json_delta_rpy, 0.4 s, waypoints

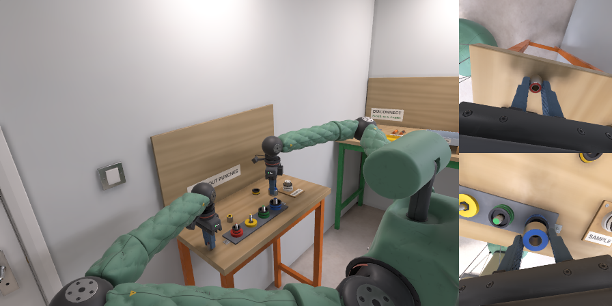R 631 -154 105, 1 0 -100, 50 -87 0, 43. L 635 222 28, 0 0 -100, 100 2 0, 21. Base. Camera -59 674 673, 72 -61 -33, -67 -74 -9

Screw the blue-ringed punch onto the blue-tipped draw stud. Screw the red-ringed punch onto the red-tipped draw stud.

{"right": {"position": {"x": -6.1, "y": -6.1, "z": -8.1}, "rotation": {"roll": -0.4, "pitch": 0.6, "yaw": 2.5}, "grip": 0.30}, "left": {"position": {"x": 0.9, "y": 0.2, "z": -0.5}, "grip": 0.00}}
